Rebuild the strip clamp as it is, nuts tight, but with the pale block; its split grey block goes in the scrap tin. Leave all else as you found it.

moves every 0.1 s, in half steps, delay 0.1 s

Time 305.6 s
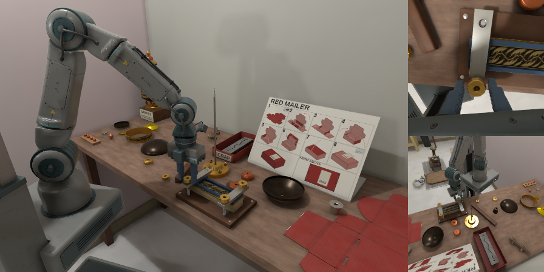C524 R485615424500600500585500448037e416502429

hold
hold
R500500500500500500463
hold
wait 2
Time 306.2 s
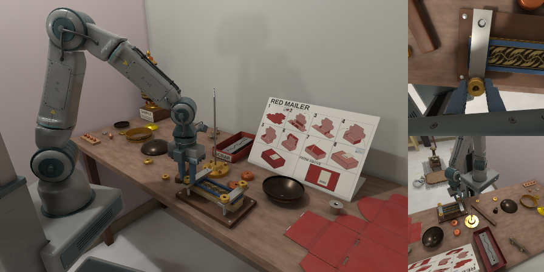C524 R485615424500600500585500447027e416502429

R498500499500524500500
R498500499500566500500
R498500499500602500500
R498500499500614500500
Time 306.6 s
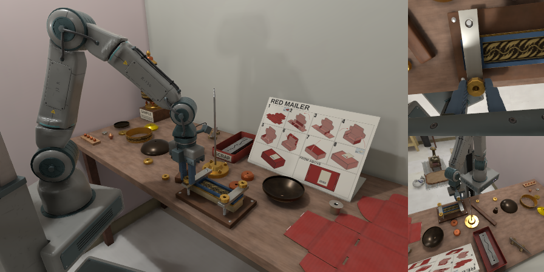C524 R485616424500600500574500432026e416502429

R498500499500616500500
R498500499498616499500
R498500499498616499500
R498500501498616499500
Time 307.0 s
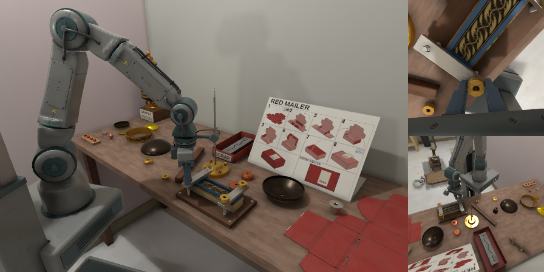C524 R485616424500600500494500400026e416502432

R498500501498618501500
R498500501498618501500
R498500501498616501500
R498500499498616501500
